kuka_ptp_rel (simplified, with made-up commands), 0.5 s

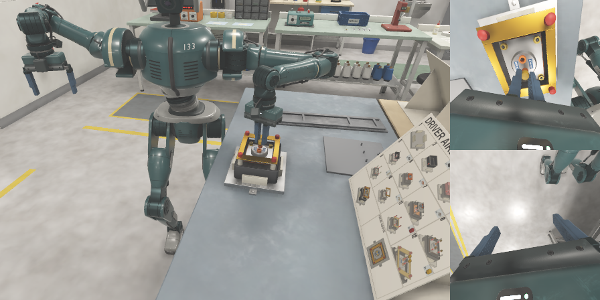R joints 41 115 -20 132 -60 94 -161, 249 -380 235, 0 0 -100, -18 98 0, 110. L joints 84 81 -80 131 -89 93 16, 328 314 113, 1 0 -100, -57 -82 -1, 14. Torso joints 381. Base. Camera 1126 229 604, -83 -3 -56, -5 100 1

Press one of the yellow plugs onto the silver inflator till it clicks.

R: PTP_REL {A1 -0.29, A2 -0.15, A3 0.43, A4 -0.10, A5 0.04, A6 0.17, A7 0.15}
L: PTP_REL {A1 -1.03, A2 0.01, A3 -0.53, A4 -0.08, A5 -1.10, A6 -1.05, A7 -0.11}
L: GRIP(0.1)
